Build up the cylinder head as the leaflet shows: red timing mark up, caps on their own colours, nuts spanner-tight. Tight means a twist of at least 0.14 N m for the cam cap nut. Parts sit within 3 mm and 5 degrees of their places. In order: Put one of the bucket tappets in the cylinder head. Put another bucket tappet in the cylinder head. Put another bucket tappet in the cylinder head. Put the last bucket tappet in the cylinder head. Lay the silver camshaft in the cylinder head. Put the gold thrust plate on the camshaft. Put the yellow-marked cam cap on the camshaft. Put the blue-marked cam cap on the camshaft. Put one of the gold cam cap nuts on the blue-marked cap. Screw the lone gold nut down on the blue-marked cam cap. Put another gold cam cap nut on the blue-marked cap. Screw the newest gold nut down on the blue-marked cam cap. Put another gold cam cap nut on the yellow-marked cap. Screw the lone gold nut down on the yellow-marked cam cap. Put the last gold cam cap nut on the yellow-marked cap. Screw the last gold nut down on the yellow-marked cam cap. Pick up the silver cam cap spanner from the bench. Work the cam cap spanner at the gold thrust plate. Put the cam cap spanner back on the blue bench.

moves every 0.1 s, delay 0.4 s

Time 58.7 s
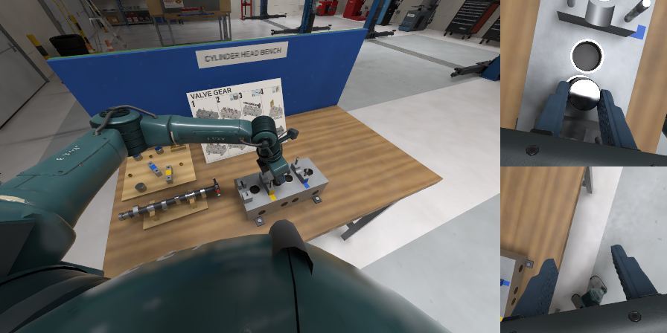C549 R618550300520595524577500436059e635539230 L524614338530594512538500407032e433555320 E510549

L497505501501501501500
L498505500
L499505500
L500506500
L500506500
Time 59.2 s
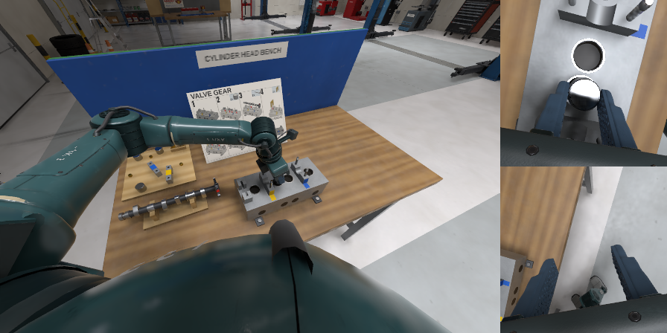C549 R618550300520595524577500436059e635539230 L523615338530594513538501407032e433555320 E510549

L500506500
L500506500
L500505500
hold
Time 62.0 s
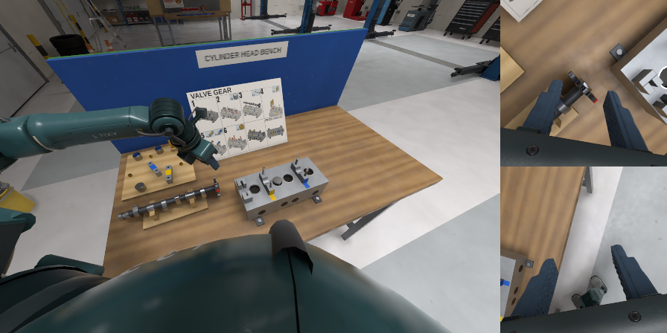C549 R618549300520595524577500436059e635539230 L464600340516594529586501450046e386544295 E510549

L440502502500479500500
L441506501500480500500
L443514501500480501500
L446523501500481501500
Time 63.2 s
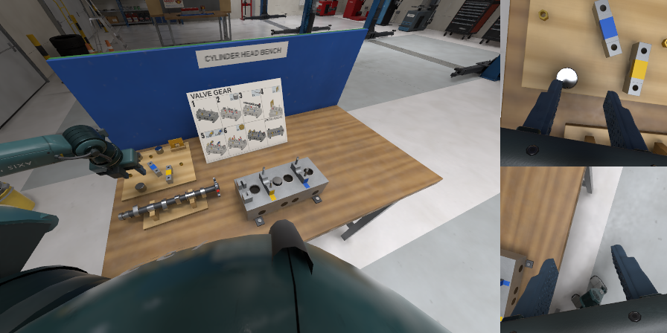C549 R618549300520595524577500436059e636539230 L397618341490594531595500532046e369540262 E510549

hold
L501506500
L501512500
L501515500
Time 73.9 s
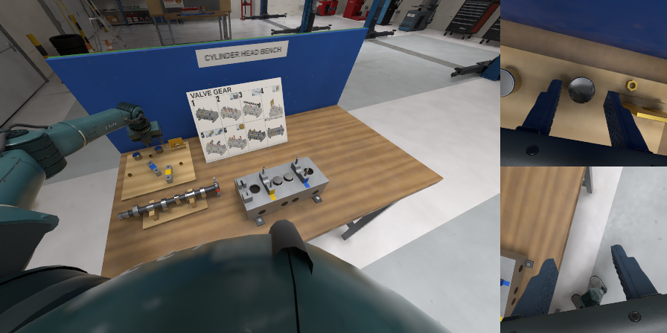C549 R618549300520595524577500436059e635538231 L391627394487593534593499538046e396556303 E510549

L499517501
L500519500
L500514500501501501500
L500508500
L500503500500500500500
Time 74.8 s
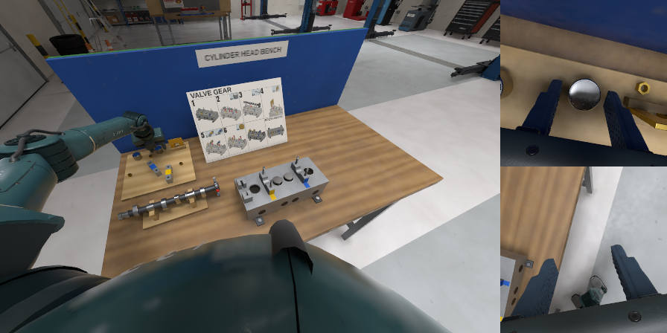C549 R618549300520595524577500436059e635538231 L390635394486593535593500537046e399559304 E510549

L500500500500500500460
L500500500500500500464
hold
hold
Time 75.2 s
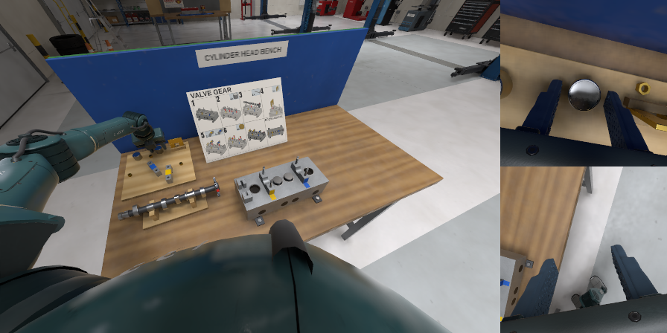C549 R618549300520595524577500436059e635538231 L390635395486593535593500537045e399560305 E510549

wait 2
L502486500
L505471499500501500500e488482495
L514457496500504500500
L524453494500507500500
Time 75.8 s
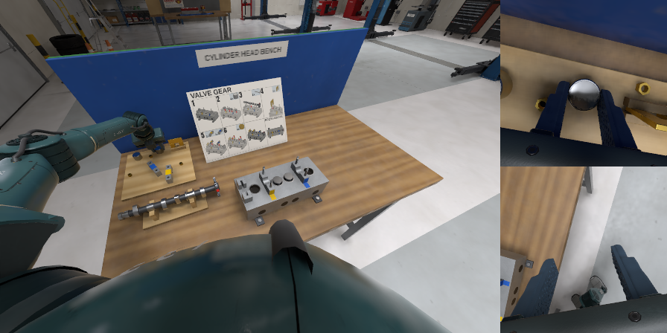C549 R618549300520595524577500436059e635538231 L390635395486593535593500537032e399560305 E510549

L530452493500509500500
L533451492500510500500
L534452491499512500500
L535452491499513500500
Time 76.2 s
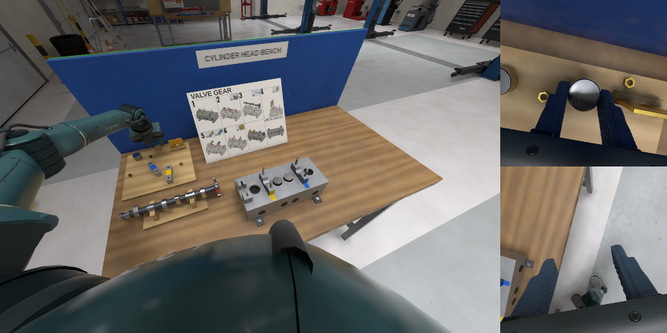C549 R618550300520595524577500436059e636539230 L393625394487593535594500535032e395554302 E510549

L538456491500513499500
L542461489500513499500
L548470487500514500500
L554478486500515500500e507491508
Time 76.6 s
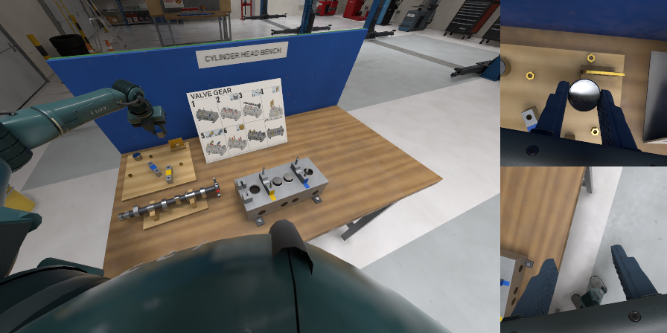C549 R618550300520595524577500436059e636539230 L406605390492593537598500521032e390546299 E510549

L557488485499515500500
L557495485499516500500
L558499484500516499500
L558500484500516499500
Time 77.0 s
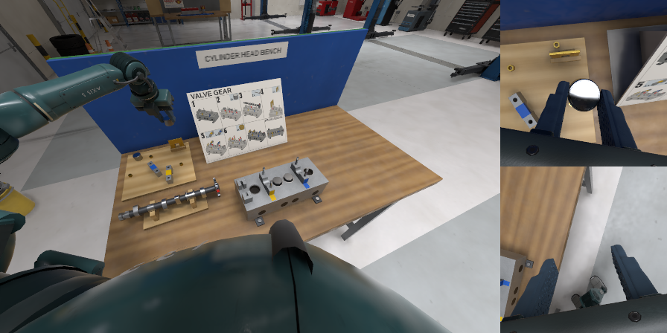C549 R618550300520595524577500436059e636539230 L424589386499592538600500502032e389542299 E510549

L558500483500516500500
L557500484500516500500
L558500484500516500500e525498517
L557500483500516499500
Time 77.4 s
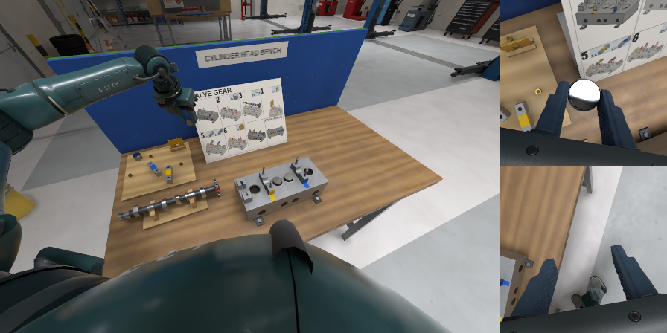C549 R618549300520595524577500436059e635539230 L448586380507593537598500480032e394540304 E510549

L558499483500516499500
L557499483500516500500
L557500483500516500500
L557500483500515500500
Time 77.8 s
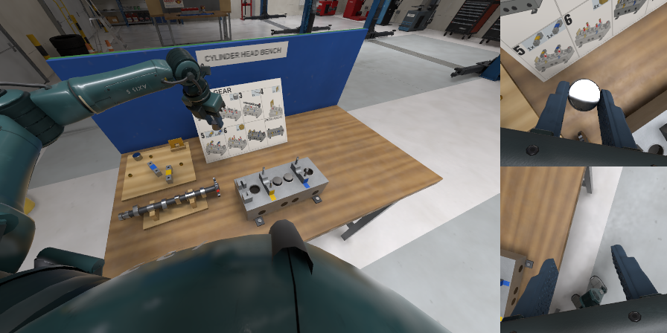C549 R618549300520595524577500436059e635539230 L472586373516593534591500458032e403541311 E510549

L557500483500515499500
L557499483500515499500
L556501483500514499500
L556503483500513500500
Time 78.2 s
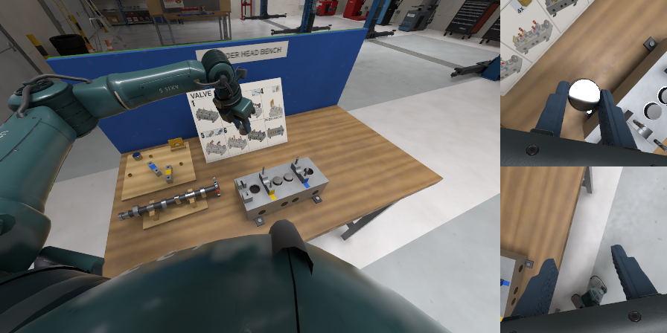C549 R618549300520595524577500436059e635539231 L496586367523593529578500438032e417541318 E510549

L555511483500513500500
L552519484500513499500
L546531486500512499500
L539539489501510499500
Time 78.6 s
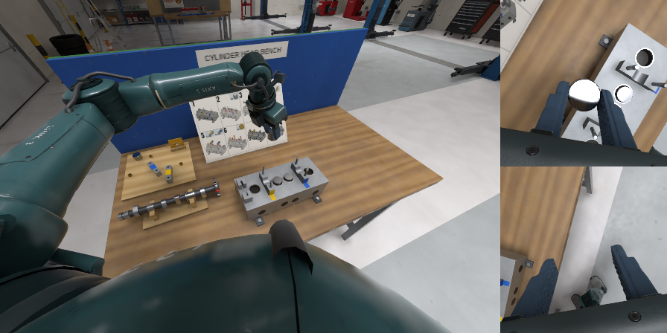C549 R618549300520595524577500436059e635539231 L520586360529593523563500422032e434541322 E510549

L531542491501509500500
L523540493501507500500
L514535495500504500500
L506527498
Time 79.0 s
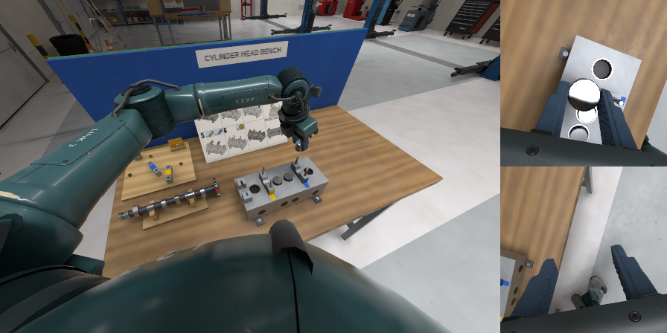C549 R618549300520595524577500436059e635539231 L542593354533593517548499412032e452545322 E510549

L501515500
hold
hold
hold
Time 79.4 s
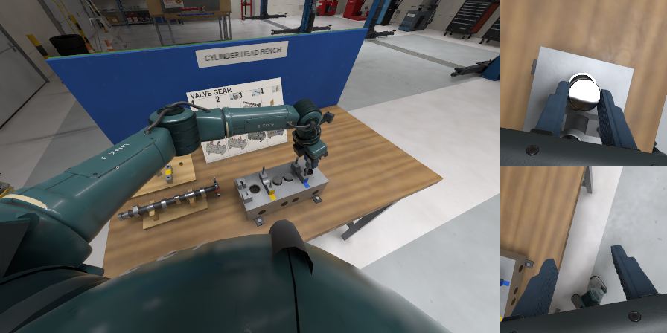C549 R618549300520595524577500436059e635539231 L552610351534593514538500408032e463554319 E510549

L500500500
L500502500501501500500
L500505500
L500506500
L499506500500500501500
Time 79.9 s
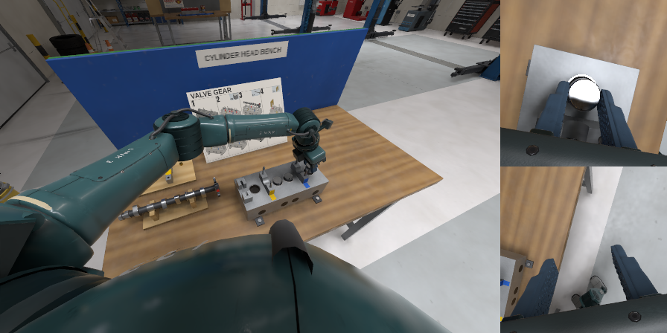C549 R618549300520595524577500436059e635539231 L553614351534593514538500408032e464556319 E510549

L500506500
L500506500
L500506500
L500506500
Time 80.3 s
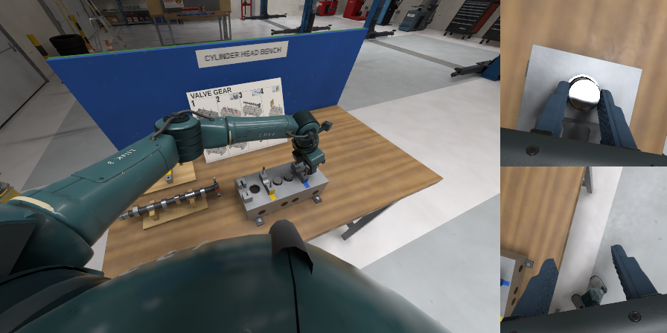C549 R618549300520595524577500436059e635539230 L553616351534593515538501407032e464556318 E510549

L500505500
hold
hold
L500501500500500500510
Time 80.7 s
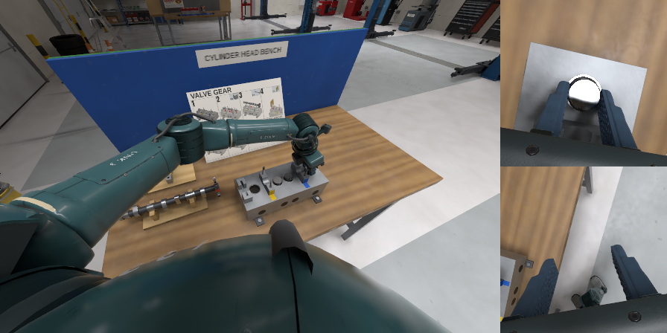C549 R618549300520595524577500436059e635539230 L553618351534593515537501407032e464558318 E510549

L500501500500500500506
hold
hold
L500495500
L500481500
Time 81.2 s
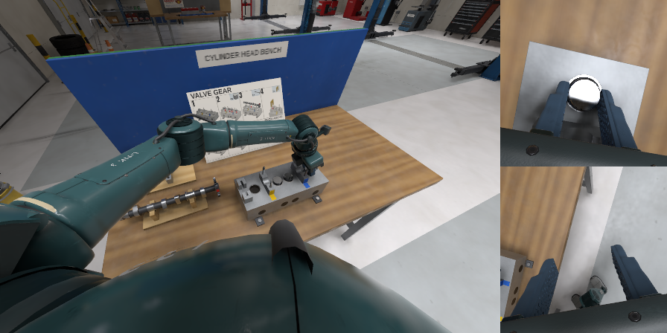C549 R618549300520595524577500436059e635539231 L553619351534593515537501407035e465558318 E510549

L498465501500499500500
L493455502500497500500
L481456504500493500500
L465466508500491500500
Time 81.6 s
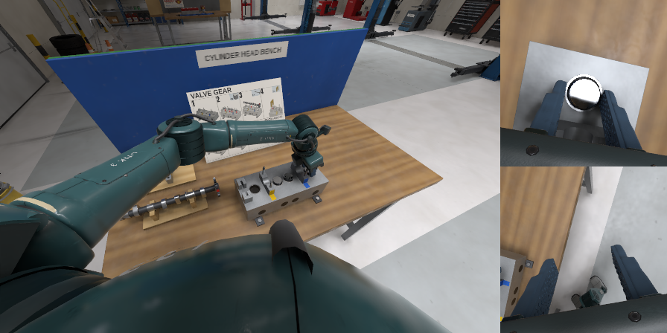C549 R618549300520595524577500436059e635539230 L553618351534593515537501407038e464558318 E510549

L451480511500490500500
L444492512499488500500e449491504
L443499512499487500500
L443501512500487500500
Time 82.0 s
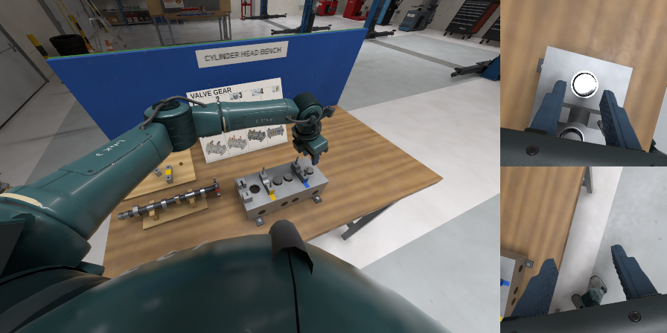C549 R618549300520595524577500436059e635539231 L549602351533593517542501409038e459549321 E510549

L442501513500486501500
L442501512499485501500
L442500512499485500508
L443500512500485500500
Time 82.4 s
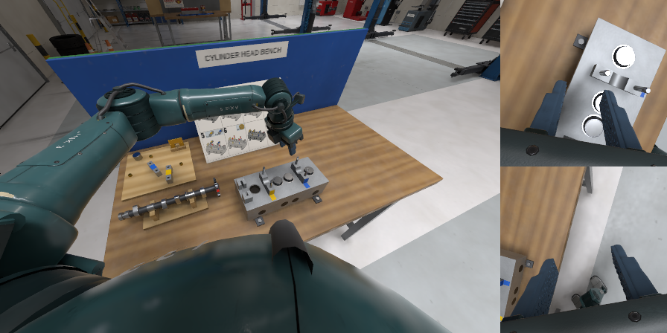C549 R618549300520595524577500437059e636539230 L528597356531593522556501417038e439546322 E510549

L443500512500484500500
L443501512500484501500
L442501512500483501500
L442500512500483500500
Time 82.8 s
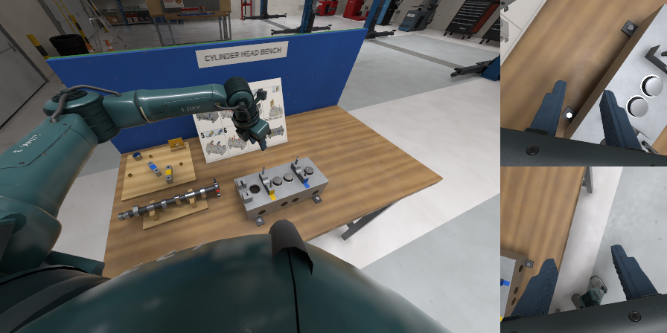C549 R618549300520595524577500436059e635539230 L503597360525593527573500431038e420545318 E510549

L441500512500483500500e471495480
L442500511500483500500e474495480
L442500511500483500500e476495480
L442501511500483500500
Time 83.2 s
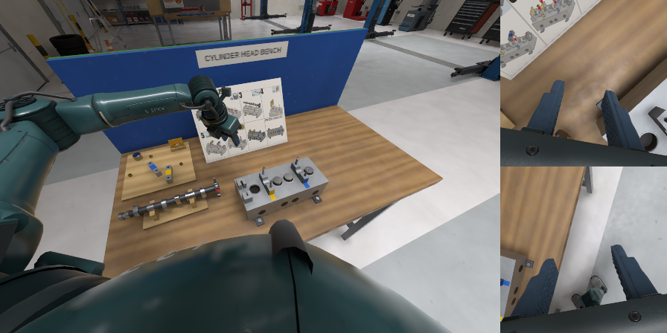C549 R618549300520595524577500436059e635539230 L479597365518593533587501450045e404545311 E510549

L442500512500483500500
L442500511500483501500
L442500511499483501500
L442500511500483500500
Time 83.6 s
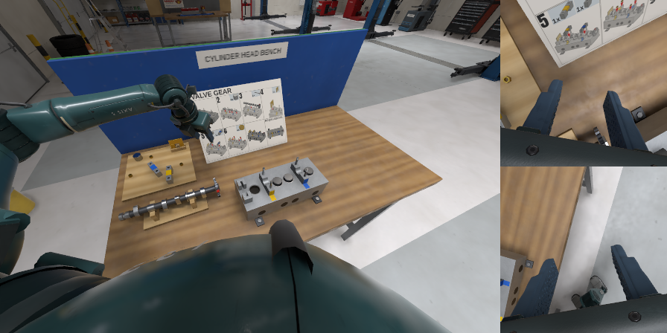C549 R618550300520595524577500436059e635539230 L455597369510593536596500473046e392544302 E510549

L442500511500484500500
L442500510500484500500
L443502510500485500500
L443506510500485501500e496499494
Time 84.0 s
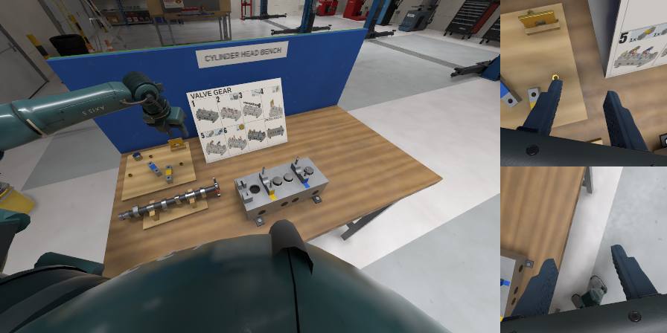C549 R618549300520595524577500437059e635539230 L430597374501593537600500497046e385543294 E510549

L445513510500486501500e499499499
L448521510501486501500
L453531508501487500500
L460539507500488500500
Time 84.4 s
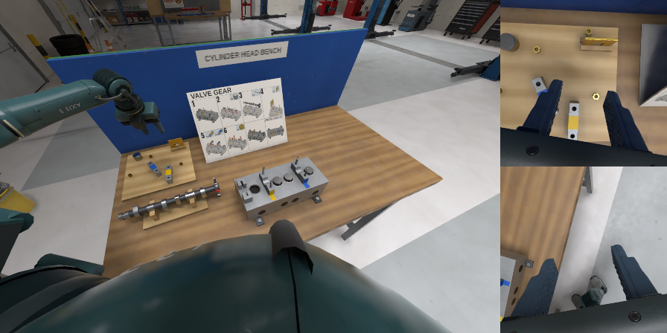C549 R618549300520595524577500436059e635539230 L406597378493593536598500520046e381543289 E510549

L466543506500489500500
L472542505500491501500
L479537503501493501500
L488530502501496500500
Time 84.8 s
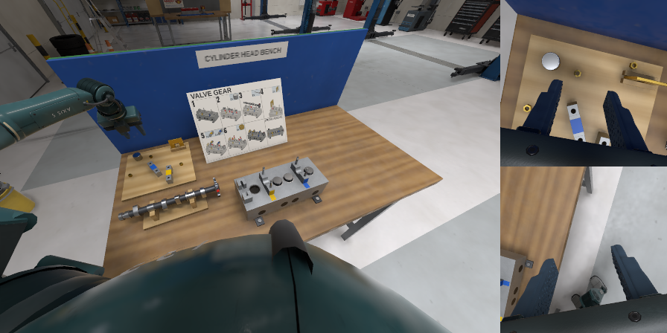C549 R618549300520595524577500436059e635539230 L384606381485593534592500540046e381544289 E510549

L494521501500498500500
L498511501
hold
hold
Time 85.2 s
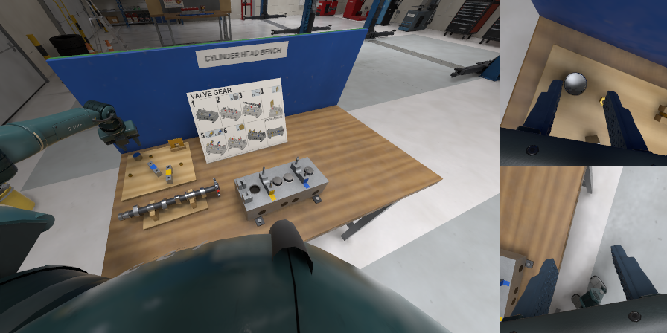C549 R618549300520595524577500436059e635539230 L371622383480593532586500552046e386551294 E510549

hold
L500509499
L500517499
L500519499
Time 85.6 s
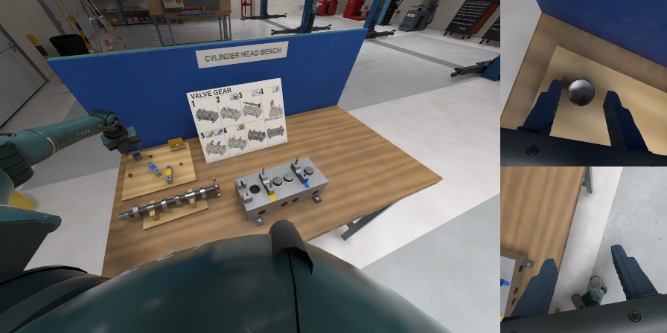C549 R618549300520595524577500436059e635539230 L370628384480593532585500553046e388554296 E510549

L501514500
L500508500
hold
L500500500
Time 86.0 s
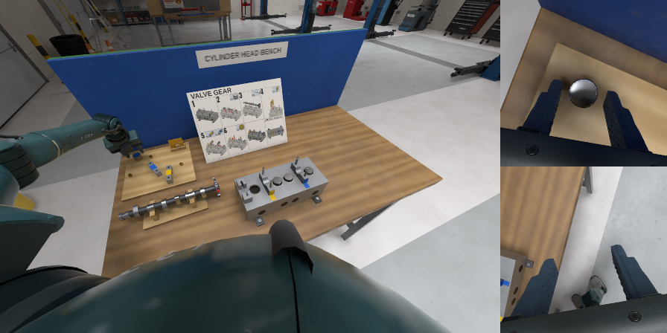C549 R618549300520595524577500436059e635539230 L370632383480593531585500553046e389555296 E510549

hold
L500500500500500500460
L500500500500500500460
L500500500500500500460
hold
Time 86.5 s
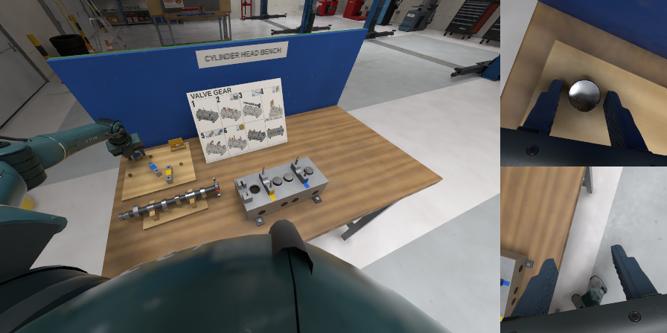C549 R618549300520595524577500436059e635539230 L370635383480593532585500553046e390557297 E510549

hold
hold
L502486499
L505472498500501500500
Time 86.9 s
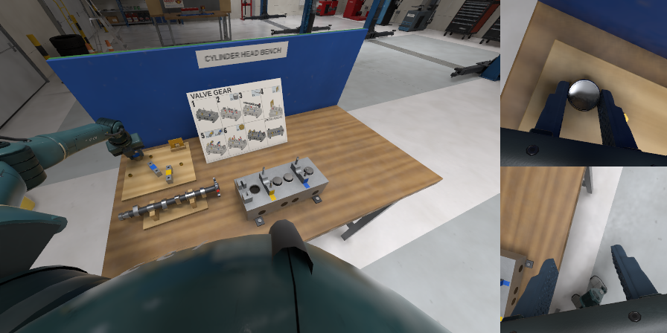C549 R618549300520595524577500436059e635539230 L370635383480593532585500553032e390557297 E510549

L513459496500505500500
L522455492500510500500
L529454489500513500500
L534457487500515500500
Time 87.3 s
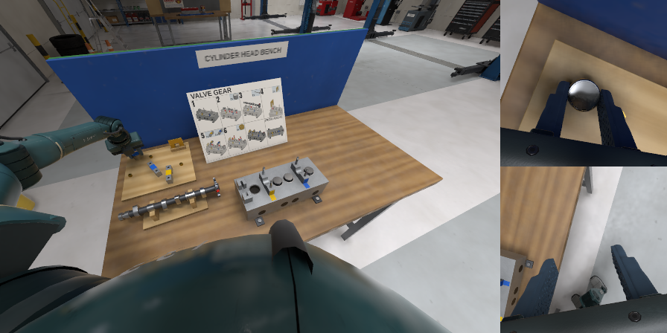C549 R618549300520595524577500436059e636539230 L371632383480593532585500553031e389556296 E510549

L541465485500517499500
L547474482500518499500
L552484480499519500500
L554492479499520500500e496494494
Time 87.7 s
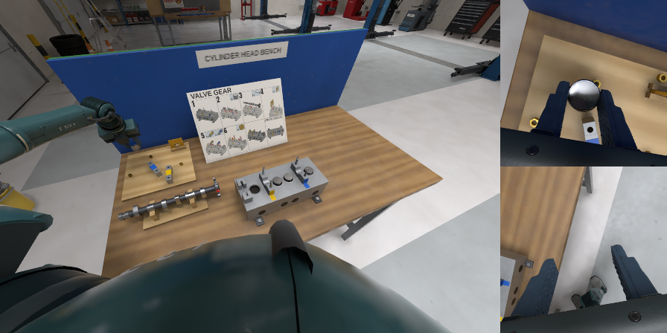C549 R618549300520595524577500436059e635539230 L380614379484592535592501540031e381548289 E510549

L555497479500521499500
L555499479500522499500
L555501478499522500500
L555501478499522500500
